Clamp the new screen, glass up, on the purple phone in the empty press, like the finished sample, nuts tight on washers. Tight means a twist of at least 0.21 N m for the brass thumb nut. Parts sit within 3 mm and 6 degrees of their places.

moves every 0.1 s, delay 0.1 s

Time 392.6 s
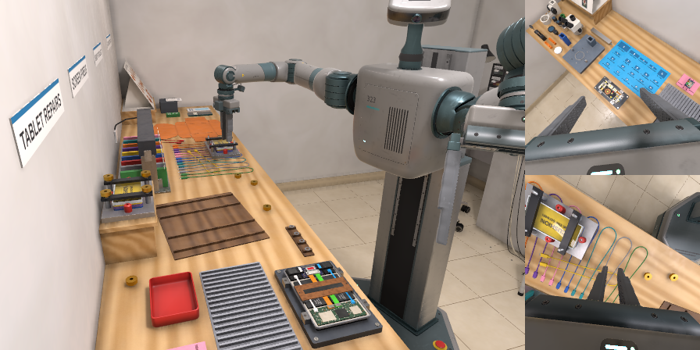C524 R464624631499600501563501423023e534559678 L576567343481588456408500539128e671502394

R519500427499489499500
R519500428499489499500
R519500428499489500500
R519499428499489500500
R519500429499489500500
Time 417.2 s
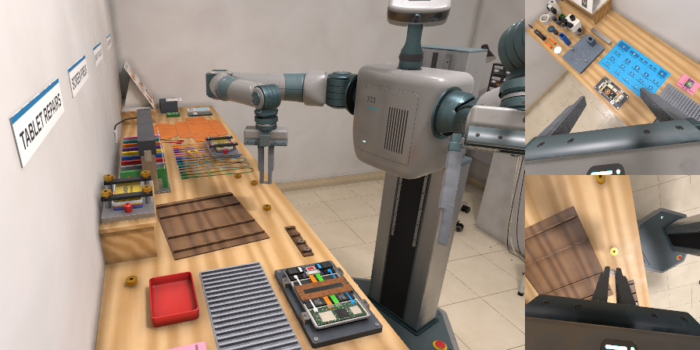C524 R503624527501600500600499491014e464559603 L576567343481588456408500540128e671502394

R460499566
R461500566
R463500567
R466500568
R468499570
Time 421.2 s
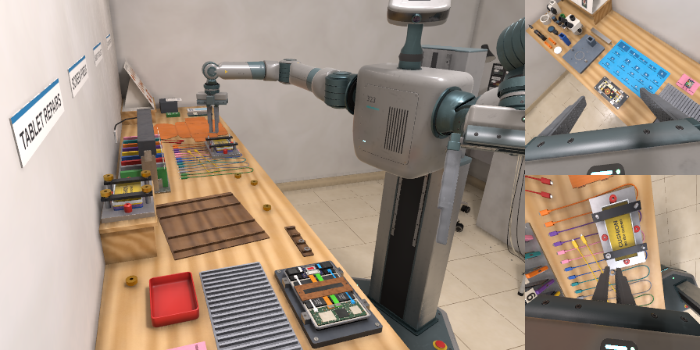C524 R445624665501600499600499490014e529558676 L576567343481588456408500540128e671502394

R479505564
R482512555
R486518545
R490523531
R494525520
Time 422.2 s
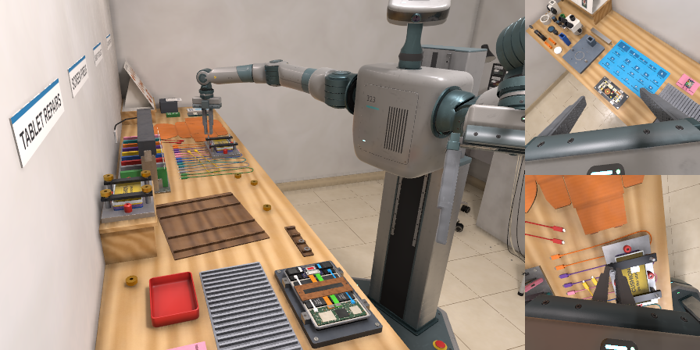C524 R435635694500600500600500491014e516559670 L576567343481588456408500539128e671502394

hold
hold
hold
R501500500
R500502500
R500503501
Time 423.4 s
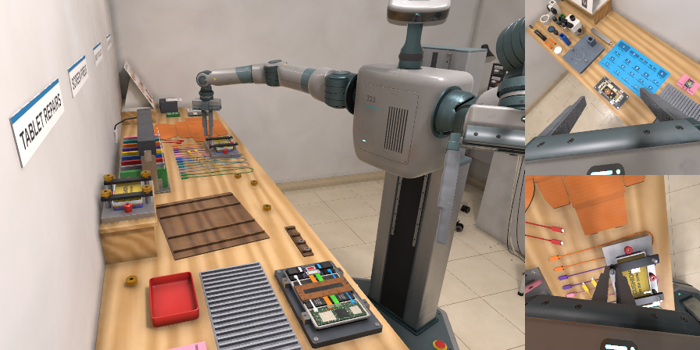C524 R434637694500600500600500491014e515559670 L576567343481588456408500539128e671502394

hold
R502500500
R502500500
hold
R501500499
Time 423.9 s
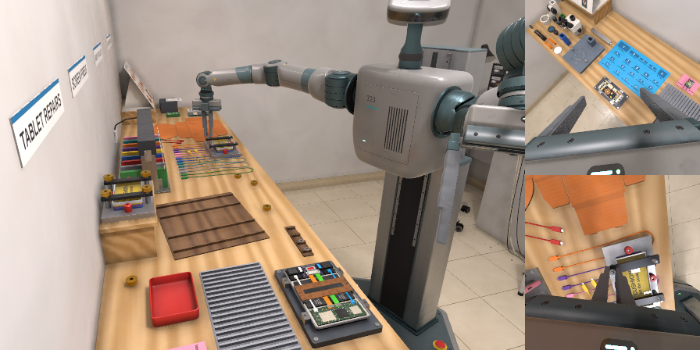C524 R434638694500600500600500491014e515559670 L576567343481588456408500539128e671502394

R501501499
R501503499
R501504500
R501504500
R501504500
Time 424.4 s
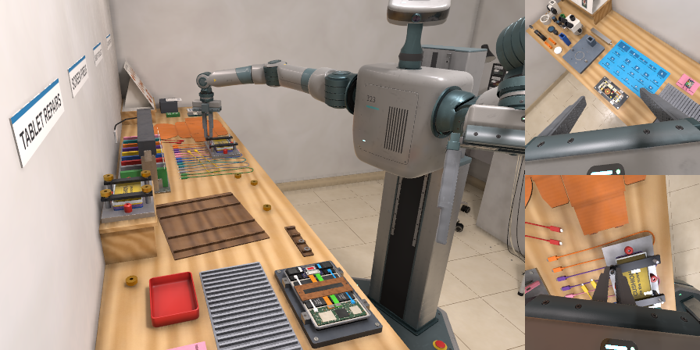C524 R434639694500600500600500490014e515559670 L576567343481588456408500539128e671502394

R501503500
hold
hold
R502500500
hold
R501499500
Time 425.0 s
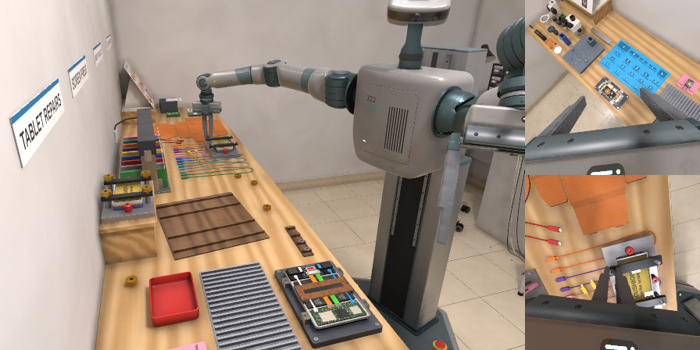C524 R434641694500600500600500490014e514560669 L576567343481588456408500539128e671502394

hold
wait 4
R501499500500500500510
R501499500500500500509
hold
hold
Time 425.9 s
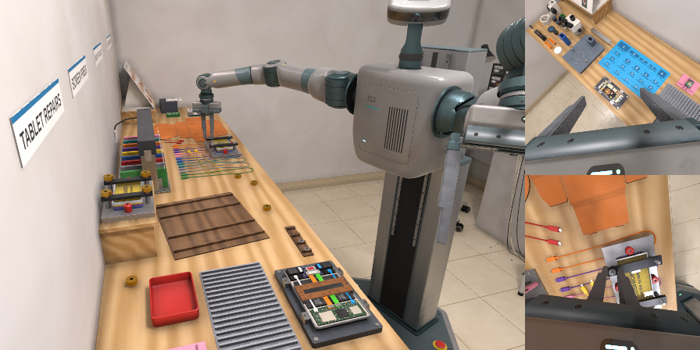C524 R434641694500600500600500491023e514560669 L576567343481588456408500539128e671502394

hold
R502494500
R502488500
R502475497
R504463493
R508458479
R513460464
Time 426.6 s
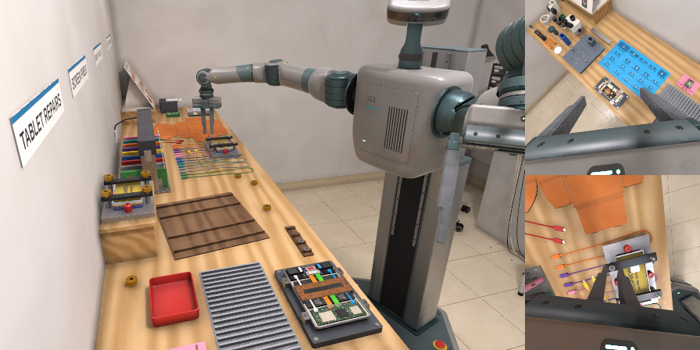C524 R435633693500600500600500490023e516559670 L576567343481588456408500539128e671502394

R519469449e529498514
R522480439
R524490433
R525496431499500500500
R525498429
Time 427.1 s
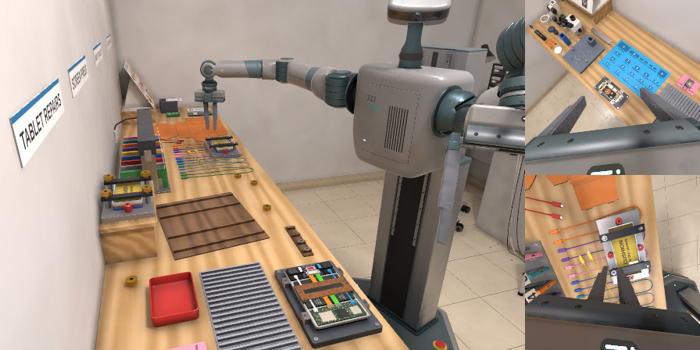C524 R442624672500600501600500491023e526557675 L576567343481588456408500539128e671502394

R525499429e511500504
R525499429e505503502
R525499429
R525499429
R525500429
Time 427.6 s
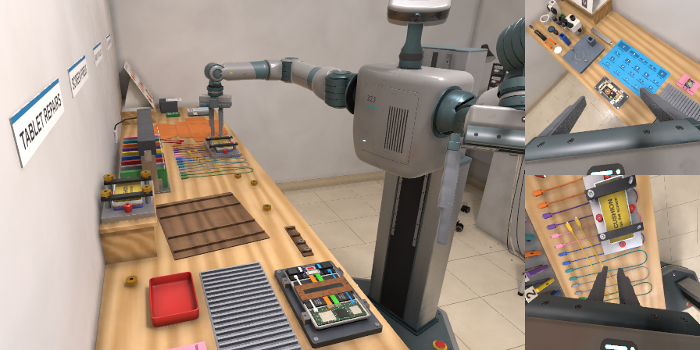C524 R452623645499600501600501490023e531557677 L576567343481588456408500539128e671502394

R525500429
R525500429e481503493
R525500429
R524500429
R524499430
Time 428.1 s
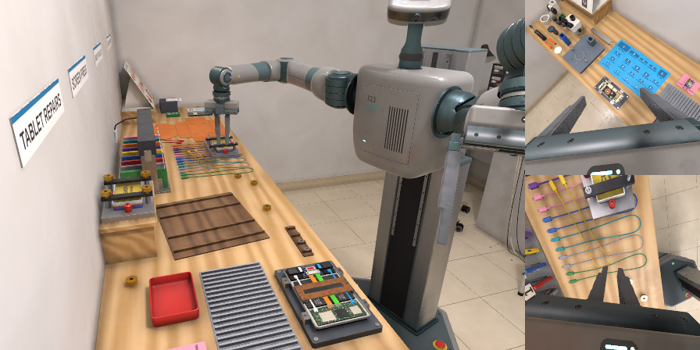C524 R461623618499600501600501490023e526557675 L576567343481588456408500539128e671502394

R524499430
R525499430
R525500430
R525500431
R525499431
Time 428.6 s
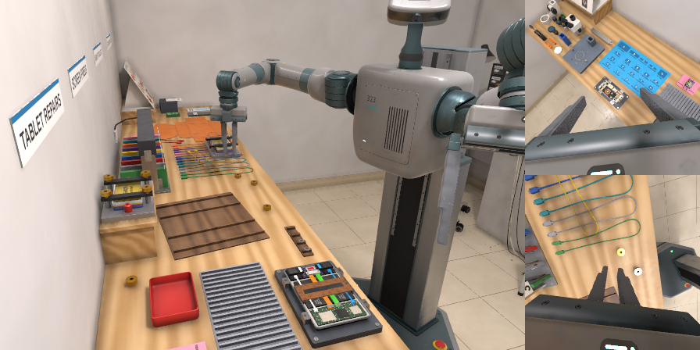C524 R471623590500600501600501490023e511558667 L576567343481588456408500539128e671502394

R525499433
R524499435
R521499445e455503458 Le499499500
R517499458
R511499474
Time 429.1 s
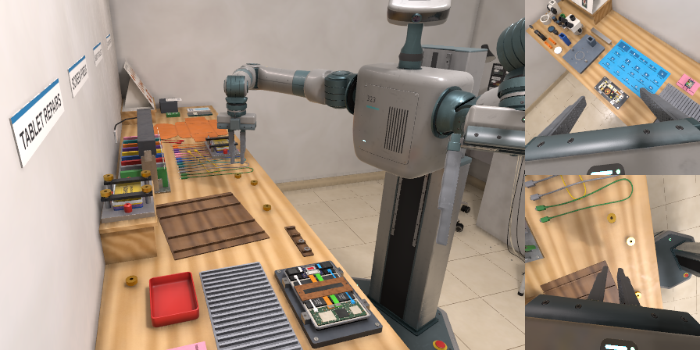C524 R479623567500600500600500491023e490560651 L576567343481588456408500539128e671502394

hold
hold
hold
hold
R504500493
R509500483
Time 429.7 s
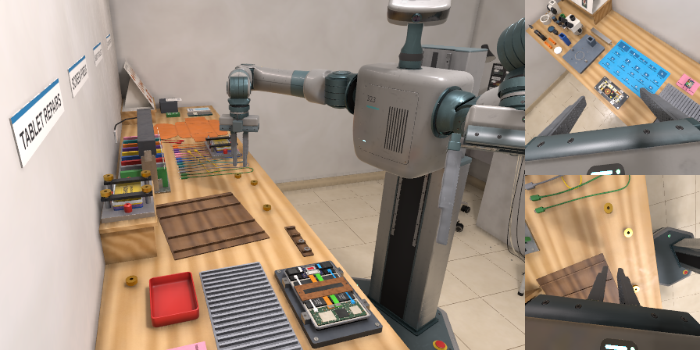C524 R482623560500600500600500490023e485560645 L576567343481588456408500539128e671502394

R517499468
R524499454
R531499444e458501434
R536499439e457499424
R539499437
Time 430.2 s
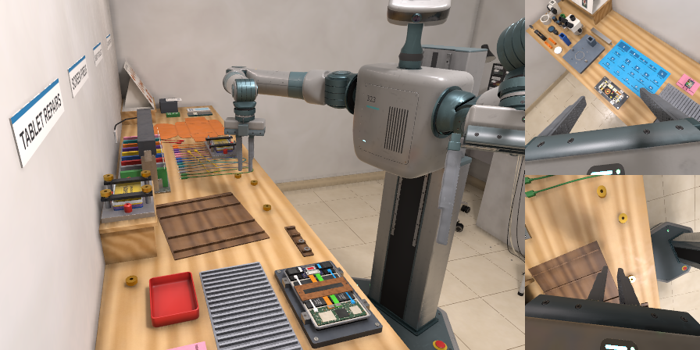C524 R488623547500600500600500491023e475561631 L576567343481588456408500539128e671502394

R541499437
R542499436
R542499436
R542499436
R542499436e492500404
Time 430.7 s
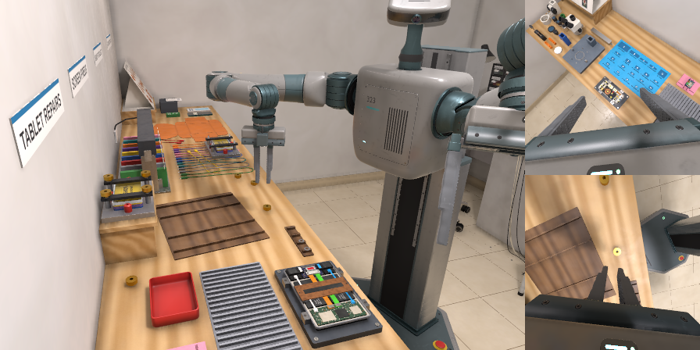C524 R504623522500600501600500491023e462561595 L576567343481588456408500539128e671502394

R541500436e499500406
R541501436e505498409
R540505438e511504414
R538510441e515507421
R532519451e517516435
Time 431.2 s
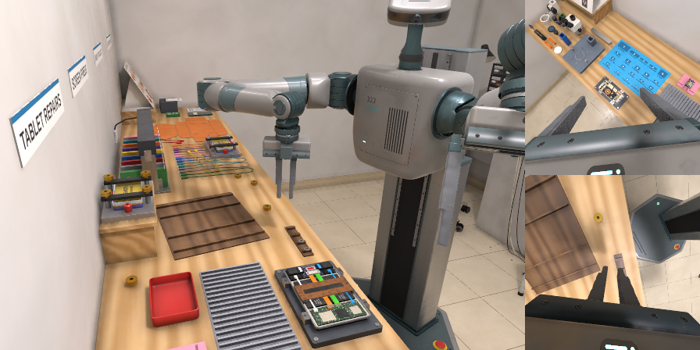C524 R520624497500600501600500491023e462561558 L576567342481588456408500539128e671502394

R526528462e515523452
R517533475e511524470
R510532486e507524485
R505527494
R502519498
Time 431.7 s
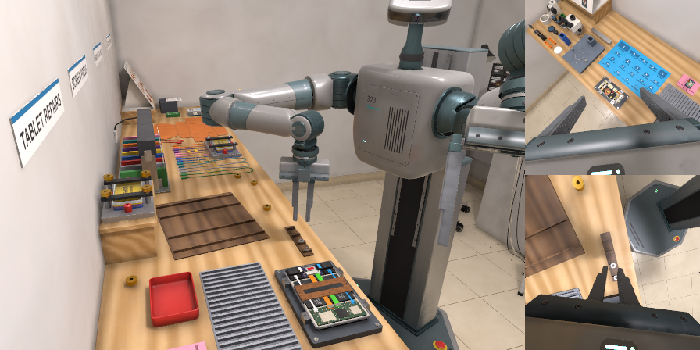C524 R529633482500600501600500490023e467568539 L576567342481588456408500539128e671502394

R501512500
R500506501
hold
hold
R500500501
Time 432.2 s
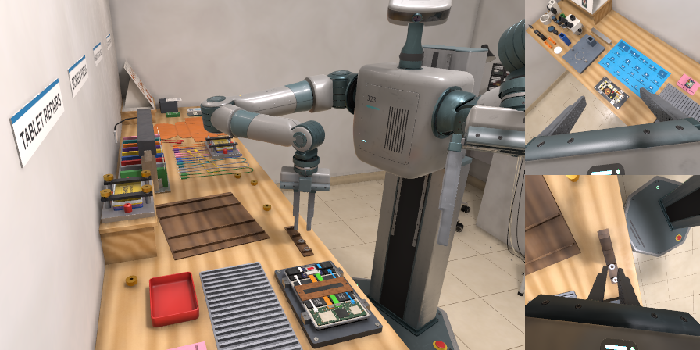C524 R530639481500600500600500491023e468572538 L576567342481588456408500539128e671502394

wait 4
R500499502
hold
hold
R500503502
R500508501
R500515501
R500520501
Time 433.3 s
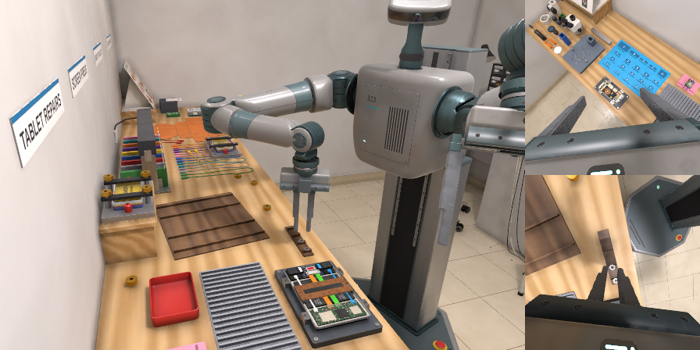C524 R530641481500600500600500491023e468573539 L576567342481588456408500539128e671502394

R500521501
R500519501
R500514501
R500510501
hold
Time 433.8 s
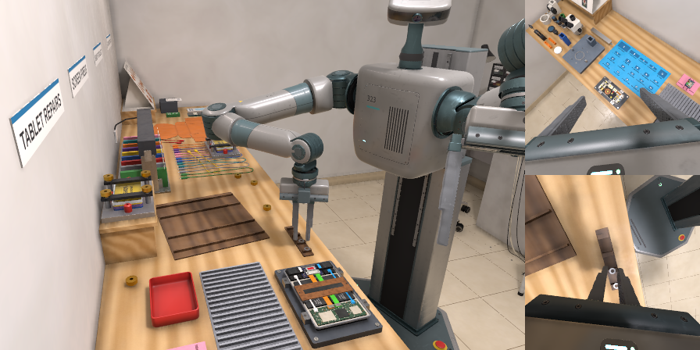C524 R530648481500600500600500490023e469578539 L576567342481588456408500539128e671502394

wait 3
R500500501
R500501501
hold
hold
R500501501500500500485
hold
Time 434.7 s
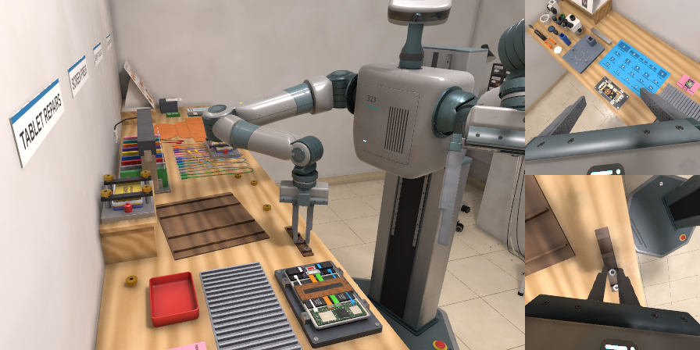C524 R530650481500600500600500491023e469579539 L576567342481588456408500539128e671502394

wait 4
R500494502
R500485502
R499469504
R496455509
R489447520
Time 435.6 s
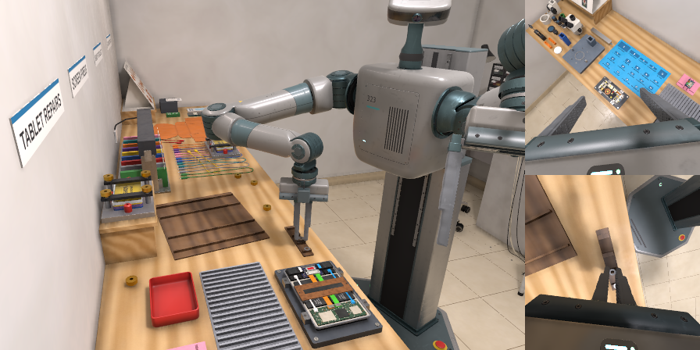C524 R530646481500600500600500491014e468577540 L576567342481588456408500539128e671502394

R482446532
R474454545e483465553
R468464555
R464477561
R463486564
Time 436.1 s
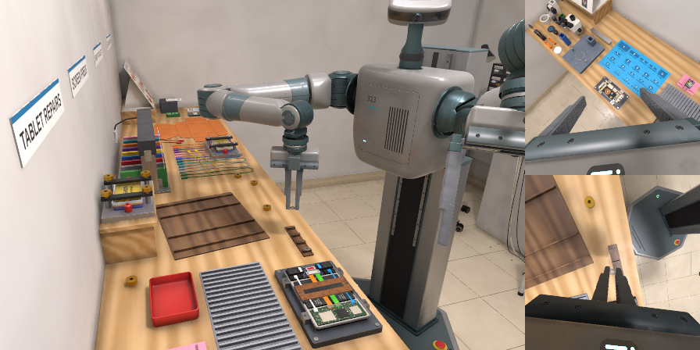C524 R524629491500600499600500491014e463564554 L576567342481588456408500540128e671502394

R462492566
R461496566e504497594
R461499567e511498596
R461500567e518496597
R462500567
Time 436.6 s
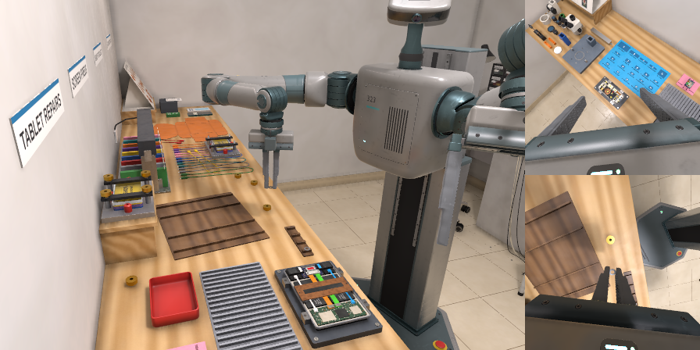C524 R506624518500600499600500491014e461561590 L576567342481588456408500540128e671502394

R462499567
R462499567
R462499567
R465500568
R470499570
